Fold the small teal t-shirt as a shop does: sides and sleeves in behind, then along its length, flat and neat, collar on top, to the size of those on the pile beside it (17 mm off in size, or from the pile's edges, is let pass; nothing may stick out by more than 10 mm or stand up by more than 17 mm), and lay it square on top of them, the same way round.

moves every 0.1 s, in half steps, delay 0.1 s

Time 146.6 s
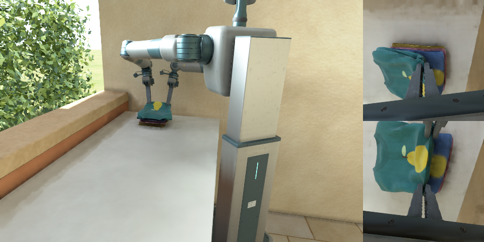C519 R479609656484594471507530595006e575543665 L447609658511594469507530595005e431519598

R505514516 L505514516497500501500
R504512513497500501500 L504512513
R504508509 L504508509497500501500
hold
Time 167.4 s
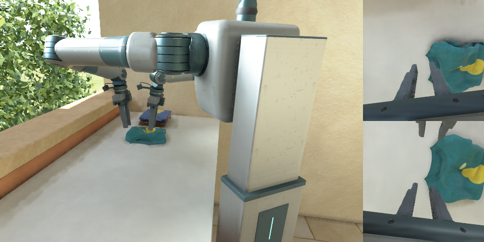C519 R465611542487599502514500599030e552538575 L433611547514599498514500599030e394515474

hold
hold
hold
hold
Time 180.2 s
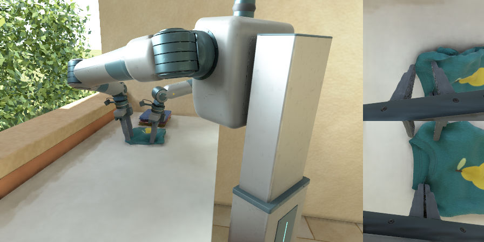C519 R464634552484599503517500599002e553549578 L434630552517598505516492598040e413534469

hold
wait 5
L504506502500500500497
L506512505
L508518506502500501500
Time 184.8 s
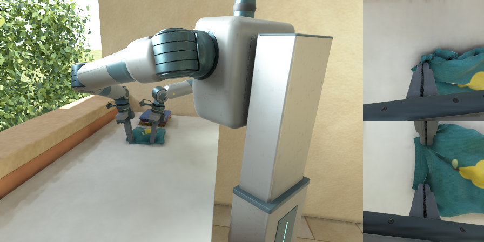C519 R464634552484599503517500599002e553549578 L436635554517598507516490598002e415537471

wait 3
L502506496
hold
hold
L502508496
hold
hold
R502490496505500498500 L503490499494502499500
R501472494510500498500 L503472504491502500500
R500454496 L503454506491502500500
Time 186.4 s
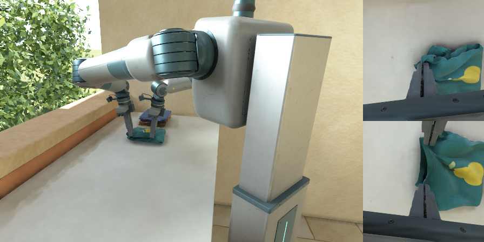C519 R464624551484599507517495599002e552545580 L436625556517599502517495598002e416533473

R502416505 L502416505e495452509
R503412508 L503412506e497450510
R504410509 L503408506e496450507
R503406508 L503404508e500450509
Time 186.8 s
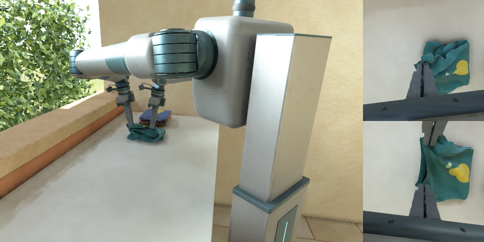C519 R464611552485599507517495599002e552537582 L436612557517599502517495598002e414525473

R502402510 L504402509e503450511
R503398511 L503398511e506446514
R503398511 L505398512
R504398513 L503398511
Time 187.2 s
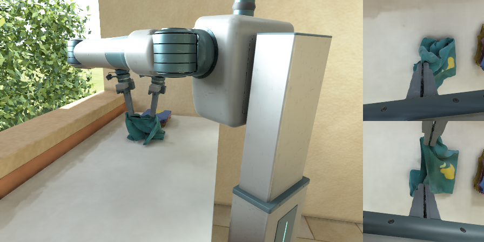C519 R464595554484599507517495599002e552528584 L437596559517599502517495598002e413516473

R502396513 L504396513
R502396513 L502394513
R503396511 L503396511
R503396511 L504396509e517446515
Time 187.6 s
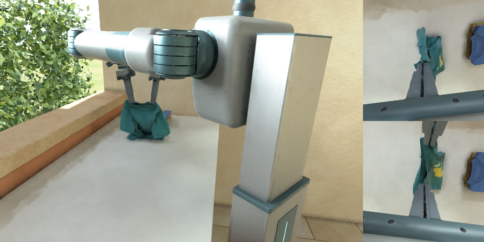C519 R465579557485599507517495599002e553519586 L437579561517599502517495598002e414507475

R504398509 L503398508e519448516
R503400508 L503400506e520446517
R503404506 L503402506e521450516
R502406505 L503406506
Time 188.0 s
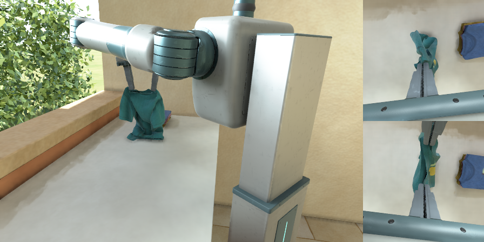C519 R465563559485599507517495598002e553510586 L437563563517599502517495598002e416498476

R502410505 L502410505
R502414505 L502414505
R502420505e497450494 L503420504
R503426504 L503424504
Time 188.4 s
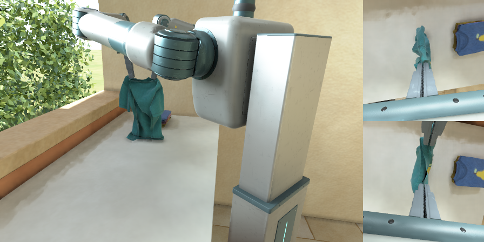C519 R466548560485599507517495599002e553501586 L437549564517598502517495598002e419491477

R503430504 L504432502
R502436501 L502438501
R502446501 L502446501e524472515
R500462500 L502462501
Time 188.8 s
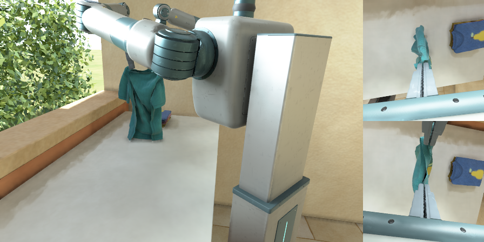C519 R466537561485599507516495599002e553494585 L438538565517598502517495598002e422485479

L501478498
hold
hold
hold
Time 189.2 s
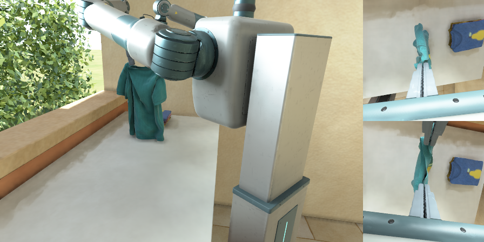C519 R466534561485599507517495599002e553491584 L438534566517599502517495598002e424482480

hold
hold
hold
L501498494
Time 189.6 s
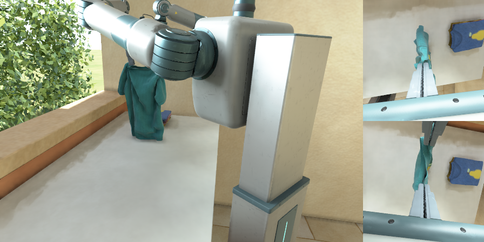C519 R466534561485599507517495599002e553491584 L438534565517598502517495598002e424482479

hold
hold
hold
hold
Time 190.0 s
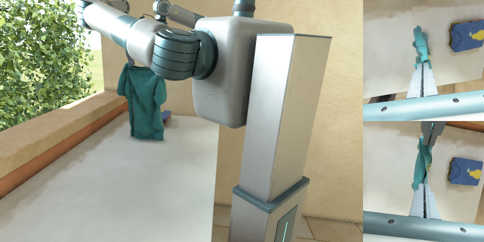C519 R466534561485599507517495599002e553491584 L438534565517599502517495598002e423482479

hold
hold
hold
hold
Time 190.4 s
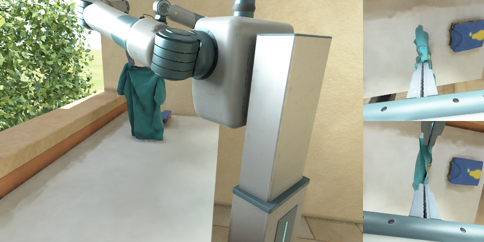C519 R466534561485599507517495599002e553491584 L438534565517598502517495598002e423482479

hold
hold
hold
hold
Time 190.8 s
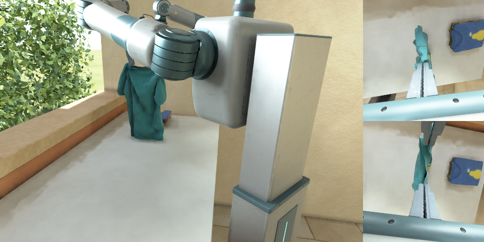C519 R466534561485599507517495599002e553491584 L438534565517598502517495598002e423482479

hold
hold
hold
hold
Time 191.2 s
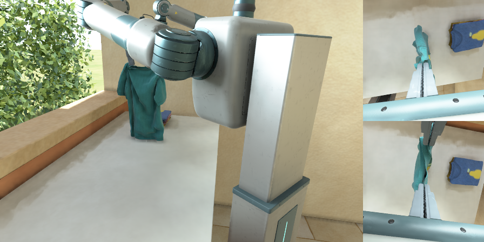C519 R466534561485599507517495599002e553491584 L438534565517598502517495598002e423482479

hold
hold
hold
hold
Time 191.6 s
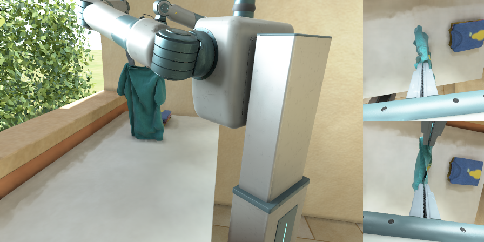C519 R466534561485599507517495599002e553491584 L438534565517598502517495598002e423482479

hold
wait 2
R500500482 L500500482
R497504467 L497504467
R494510452 L494510452
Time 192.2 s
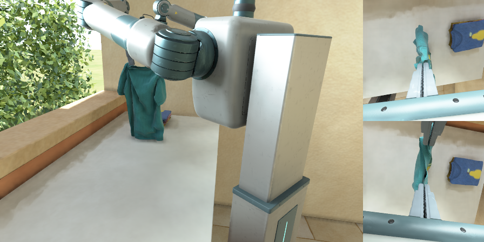C519 R466534561485599507517495599002e552491584 L438534565517599502517495598002e423482479

R492514442 L492514442
R489518438 L490518436
R490520436 L491520435
R491526435 L492524433
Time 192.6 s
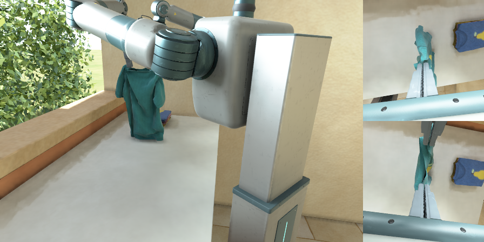C519 R464536553485599508517495598002e549492583 L436537557517599503517495598002e416483471

R492530433 L492528433498500499500e460514447
R491536430 L491534430e461516446
R492540428497498501500 L490540427496500500500e464518448
R490546427496498500500 L490548427496500500500e465526450
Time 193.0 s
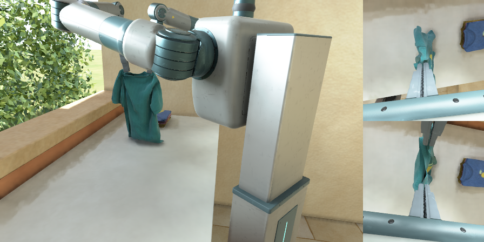C519 R462541542485599508517495598002e543493581 L435541546517599502517495598002e408485461

R491552426495500502500 L490552427494500499500e467530451
R491556426493500501500 L491556426494500499500e468530449
R492558424 L490558425494500499500
R491560426495500502500 L491560423495500502500
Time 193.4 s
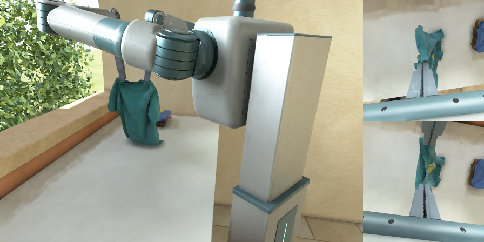C519 R460550531485599505516498599002e537498578 L433550535517599500517497599002e402489452

R491562423 L491562423495500502500
R491564423495500502500 L491564423
R491568423 L491566423496500500500
R491570423496500500500 L491568423496500500500
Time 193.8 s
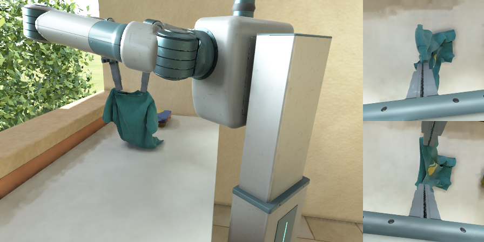C519 R458560519484599503516500599002e530504575 L430560523516599497517500599002e397494442

R491570421496500500500 L491570421496500500500e479538444
R491572423495500502500 L491572421495500502500e482532443
R491572423 L491572423495500502500
R491574423495500502500 L491572423
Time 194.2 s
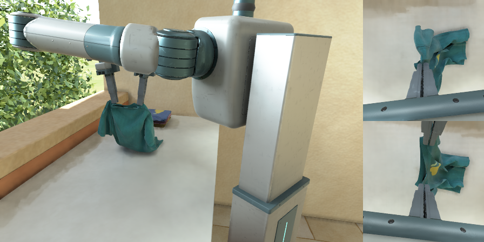C519 R456572506484599500516502599002e522512570 L428572510516599495517502599002e393500432

R491572423 L490572425496500500500
R491574423495500502500 L491574423494500499500
R491574426495500502500 L491574423493500501500
R493574427495500502500 L491574426
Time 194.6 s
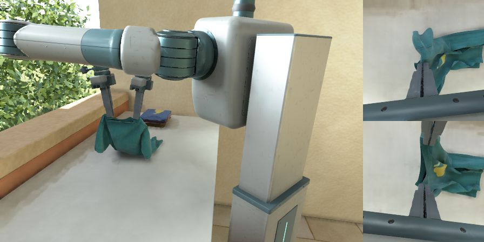C519 R454584494484599498516505599002e515521563 L426584498516598493517505599002e391506422

R492572428495500502500 L492572428495500502500e495530453
R491572430495500502500 L492572428
R491572430 L491570430496500500500
R491570430496500503500 L491570430
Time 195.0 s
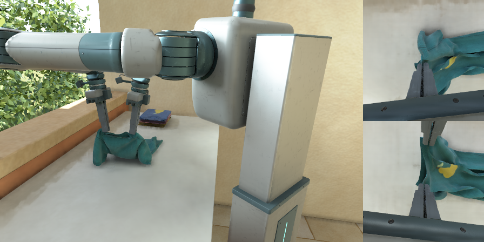C519 R452596482483599495516508598002e510531556 L424596486515598490517508598002e390511414

R492568433496500503500 L492570433497500501500
R493568435 L491568435496500503500
R492566437e480544451 L492566437
R493566440497500501500e483542451 L493564440496500503500
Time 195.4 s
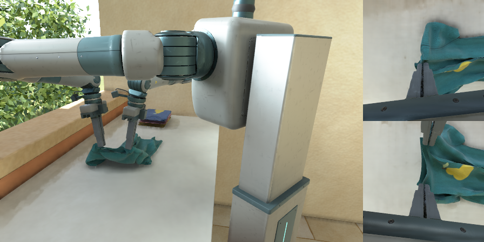C519 R450608471483598493516510598002e506540548 L422608475515598488517509598002e390517405

R492562442496500503500 L494562443
R494560443 L494560443497500501500
R495556445496500503500 L495556445497500501500
R494552447 L494552447
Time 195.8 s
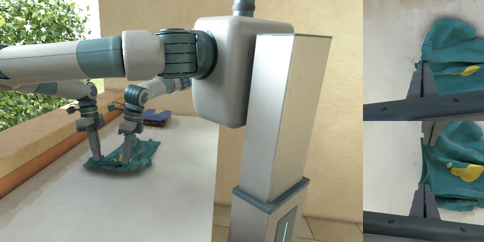C519 R448619461483598492516511598002e503546540 L421619465515598487516511598002e390521399

R495548450497500501500 L495548450497500501500
R495544453497500501500 L494544452
R494540454 L494540454497500501500
R495536457497500501500 L494536459497500501500
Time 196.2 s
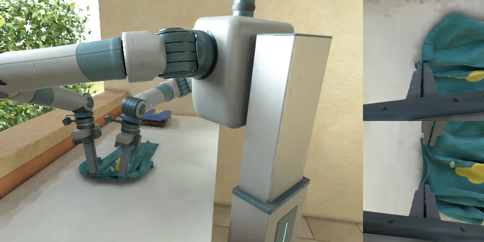C519 R447627453482598491516512598002e501553533 L419627457515598485516512598002e391524393

R494532463497500501500 L495532461
R498520474 L496522473497500501500
R500510487
hold
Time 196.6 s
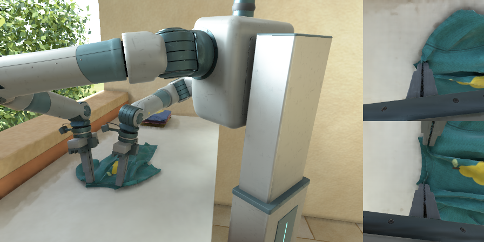C519 R446633447482598489516514598002e501557527 L418633451515598484516514598002e392526389

hold
hold
hold
hold
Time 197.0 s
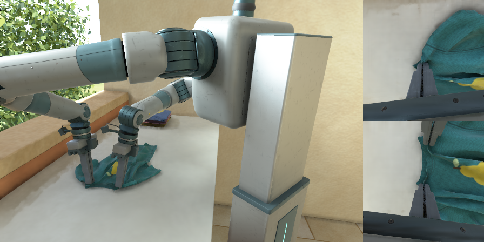C519 R446633446482598489516514598002e501557526 L418634450514598483516514598002e392527389

hold
R504498502 L505498503
hold
hold
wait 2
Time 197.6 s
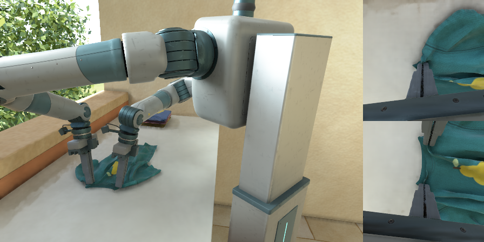C519 R446633446482598489516514598002e501557527 L418634451514598483516514598002e392527389

hold
R503498499500500500540 L503498499500500500540
hold
hold
hold
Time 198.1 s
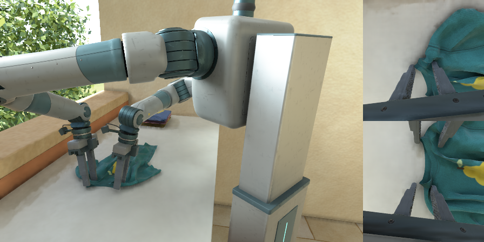C519 R446633446482598489516514598043e501557527 L418633451514598483516514598042e392527389

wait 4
L503498499
R502490496 L501490494
R503478495 L501478489
R502458496 L500460487
R504446502 L500446487e500472478
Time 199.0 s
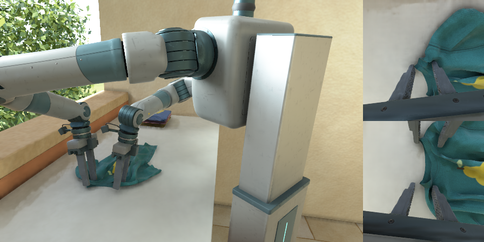C519 R446632446482598489516514598042e500557526 L418633450514598483516514598042e392526388

R506442510502494501500 L498450490499494502500e499470479
R511446517502486501500 L501462494499488502500e500480487
R511448522503480499500 L500472496499482502500
R512446524503476499500 L497476496500476504500
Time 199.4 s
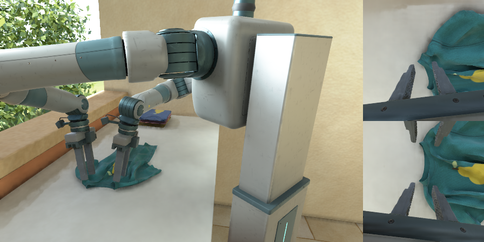C519 R446624447482598489513513598042e499552529 L417625448514598484514514598042e392522385

R512444529503474499500 L496474498500474504500
R514442534505470498500 L497472496500472504500
R514440539505468498500 L497470496500468504500
R512442542505466498500 L496470498500466504500
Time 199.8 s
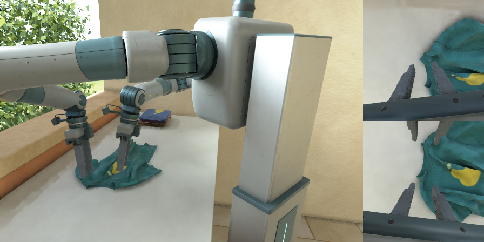C519 R448615452484598488499512599042e499545534 L417621448514598486500514599042e393520381

R511444548505464498500 L496468498501464507500
R510448555505464498500 L497466496501464507500
R508450563505462498500 L497464496501462507500
R504452570505460498500 L497464496500462504500
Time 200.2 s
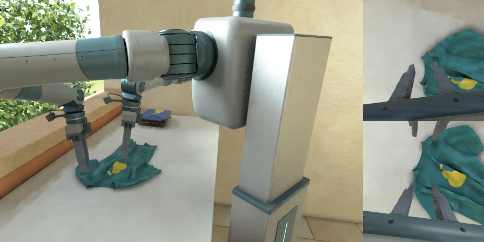C519 R449606459487599489480509598042e500537541 L416617447514598489480513597042e394519377

R501454577505458498500 L498464495500460504500
R498456582506458497500 L498464495499458506500
R495458588507458499500 L498462495501458507500
R491460590507458499500 L500460496501458507500
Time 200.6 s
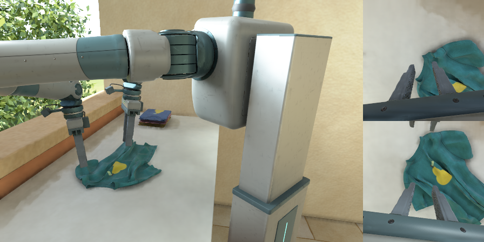C519 R449599471491599489458506591042e504529549 L415611447513599492459513590042e395517372

R490464594507458499500 L503460495501458507500
R488466593506456497500 L503460495499458506500
R488472593506456497500 L502462496499458506500
R487474590505456498500 L500462496501458507500e506482485
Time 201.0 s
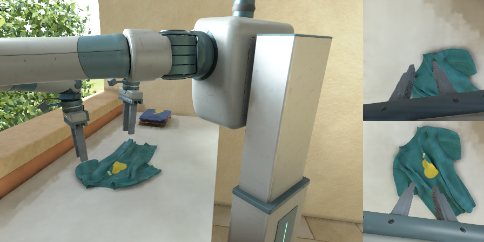C519 R448593486494599491438503578042e508522556 L415605446510599495438510578042e397515368

R485478589507458499500 L500462496501458507500e507484483
R482482586507460499500 L503462495501460507500
R480484582507460499500 L503464495500460504500
R477486578507462499500 L503464495500462504500
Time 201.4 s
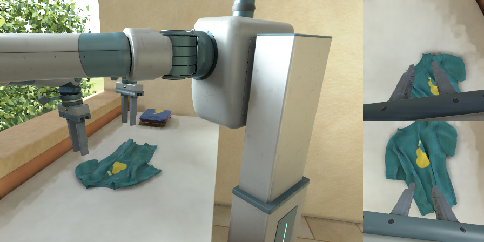C519 R445590501497600493421502561042e512518560 L414599445507600498421507561042e398513365

R475486577507462499500 L502466496500462504500
R475488575505464498500 L502466496499464506500
R475490570505466498500 L504468497499466506500
R474490568504468500500 L504470497500468504500
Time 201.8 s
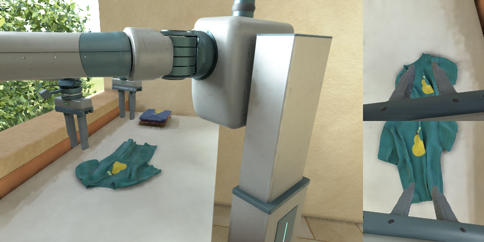C519 R441588513499600496410501543042e513516562 L414594445505600499410505543042e399512362

R477492562504470500500 L502472496500472504500
R477494558504472500500 L502474496500474504500
R478496552504474500500 L502476496500476504500
R480496543504478500500 L504480497501478503500
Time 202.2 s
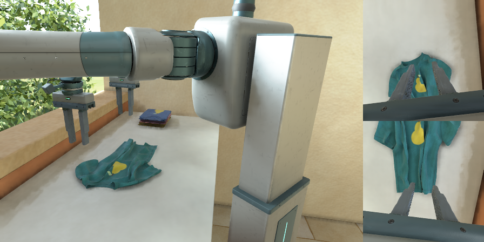C519 R436587524500600498403501526042e513514562 L414589444502600500404502527042e399511361

R487498529 L504486497
R496498516
R502498505502498501500
hold
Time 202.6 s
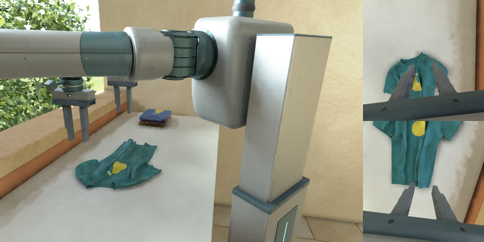C519 R433587529501600500401501517042e512514561 L414587444501600500402501517042e400510360

hold
L502498501
R502498501
R503498504 L500498504 B500499502
R503498506 L499498506 B499498504
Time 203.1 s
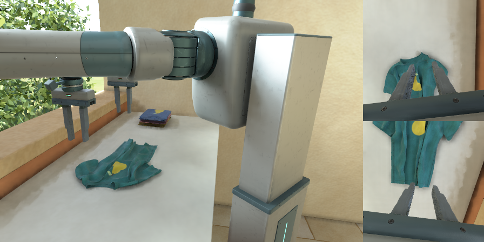C519 R433587530501600500401501516042e513514561 L414587444501600500402501517042e400510360

R505498507500502500500 L497496510499502502500 B498497505
R504498509 L496496512 B498496506
R505498512500504500500 L494496512499504502500 B498496507
R504498513500504500500 L491498518500504500500 B498495509
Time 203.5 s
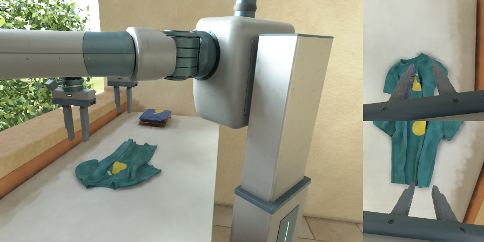C519 R433587529501600500401501516042e512514561 L414587443500600500401500517042e401510360

R505498516500506500500 L488498519500506500500 B497494510
R504498518500506500500 L488498523 B497493512
R505496521499506502500 L487498525502506501500 B497493513
R506496523499506502500 L486498527502506501500 B496492514
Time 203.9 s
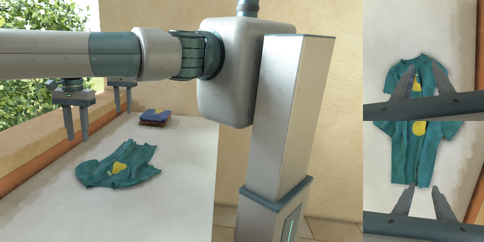C519 R433587529501600500401501516042e512514562 L414587443501600500401501516042e404510359

R505498525500508500500e504504505 L483498529500508500500e486492531 B496491515
R507498526502508501500e504500505 L481498533500508500500 B496491516
R508498529502510501500e505498507 L480496535500510500500e480494539 B496490517
R507500531500510500500e507496508 L478498538500510500500e481498540 B495489518
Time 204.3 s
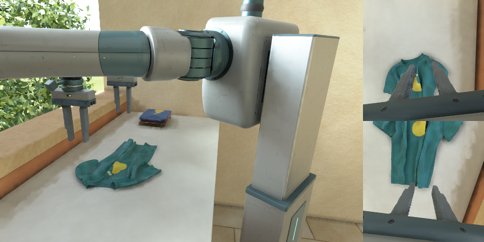C519 R433587529500600500401500515042e511514562 L414587443501600500401501516042e409509359

R508500531500510500500e505502507 L478500538500510500500 B495489520
R508496533500510500500e507502508 L476496542501510503500 B494489520
R507496535500510500500e509504509 L473496543501510503500 B494488521
R506498537500512500500e510502512 L474498545501510503500 B494487522
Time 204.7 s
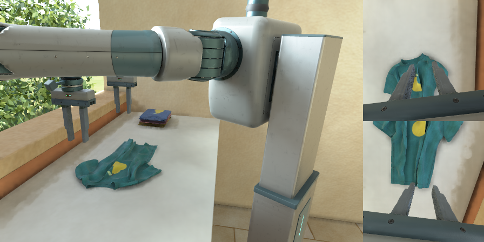C519 R433587529501600500401501515042e511513563 L414587443501600500401501516042e415508358

R507498539500512500500 L473496547500512500500 B495487523
R508500540500512500500 L472498549500512500500e479500550 B494487523
R507496539500512500500 L470496550500512500500 B494486524
R508496540502512501500 L470498550500512500500 B494486525
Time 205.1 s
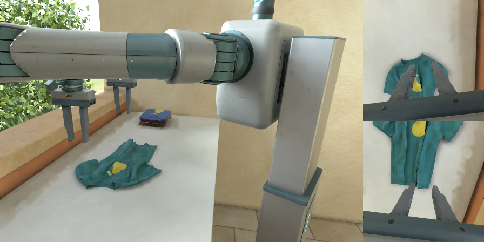C519 R433587528501600500401501515042e510513565 L414587442501600500401501516042e422509358

R510498541502512501500 L471498551501512503500 B494486525
R509498543500512500500 L469498551501514503500 B493485525
R507498542500514500500 L468498553501514503500 B493485525
R508498545499514502500 L470496554500514500500 B493485526
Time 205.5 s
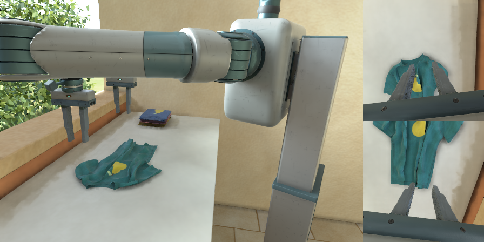C519 R433587528501600501401501515042e509512566 L414587442501600500401501516042e431508359

R508498545499514502500 L469496556500512500500 B493485526
R506498544500512500500 L466498552500512500500 B493485526
R508498545500512500500 L468498553502514501500 B494485526
R508498545500514500500 L468498553502514501500 B494485526
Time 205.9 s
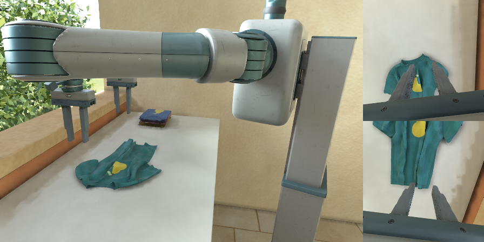C519 R433587528500600500401500515042e508512568 L415587442501600500401501516042e439508361

R508498545500514500500 L468498553501514503500 B493485526
R508498545500514500500 L470498554499512502500e478498560 B493486525
R509496543500512500500 L471496552499512502500 B493486525
R507498542500512500500 L471496552500512500500 B494486525
